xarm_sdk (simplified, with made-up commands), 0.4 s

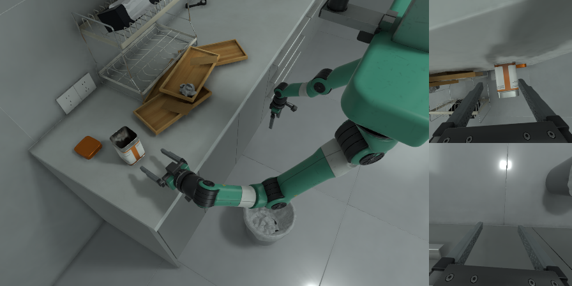R 357 -244 435, 0 0 -100, 0 100 0, 80. L 522 455 869, 95 -12 -28, 13 99 3, 80. Base. Camera 77 720 1672, 33 -45 -83, -83 -55 -3
right.set_servo_cartesian([357.3, -244.3, 434.7, 180.0, 0.1, -180.0])
right.set_gripper_position(850)
left.set_servo_cartesian([521.7, 455.3, 869.4, 173.6, 73.7, 166.4])
left.set_gripper_position(850)
base.move(0.0, 0.0, 0.0)

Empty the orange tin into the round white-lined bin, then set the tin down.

right.set_servo_cartesian([357.2, -244.5, 434.8, 180.0, 0.0, -180.0])
left.set_servo_cartesian([542.7, 463.0, 891.8, 179.9, 66.4, 171.4])
base.move(0.0, 0.1, 0.0)
